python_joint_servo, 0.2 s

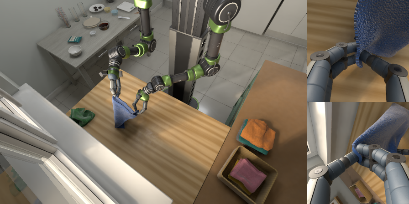R joints -5 -7 131 36 -47 152, 554 -94 1115, 58 35 -73, -64 -36 -68, 0, tips 0 -6 142, 12 6 144, -12 7 144. L joints -39 -12 103 -1 -30 115, 502 -15 907, 79 12 -60, 12 -99 -3, 0, tips 0 7 142, 12 -6 144, -12 -5 144. Torso joints 708. Base. Camera 820 407 1833, -40 -35 -85, -57 82 -7
right.servo_j([-0.079, -0.123, 2.278, 0.623, -0.824, 2.645])
right.gripper.move(0.000)
right.move_thumb(0.000, -0.006, 0.142)
right.move_index(0.012, 0.006, 0.144)
right.move_middle(-0.012, 0.007, 0.144)
left.servo_j([-0.683, -0.205, 1.793, -0.016, -0.519, 2.013])
left.gripper.move(0.000)
left.move_thumb(0.000, 0.007, 0.142)
left.move_index(0.012, -0.006, 0.144)
left.move_middle(-0.012, -0.005, 0.144)
torso.move(0.708)
base.move(0.000, 0.000, 0.000)

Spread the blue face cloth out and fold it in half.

right.servo_j([-0.037, -0.135, 2.286, 0.684, -0.857, 2.639])
right.move_thumb(0.000, 0.008, 0.134)
right.move_index(0.012, -0.004, 0.139)
right.move_middle(-0.012, -0.004, 0.139)
left.servo_j([-0.617, -0.253, 1.861, 0.206, -0.552, 1.751])
left.move_thumb(0.000, -0.006, 0.135)
left.move_index(0.012, 0.005, 0.139)
left.move_middle(-0.012, 0.006, 0.139)
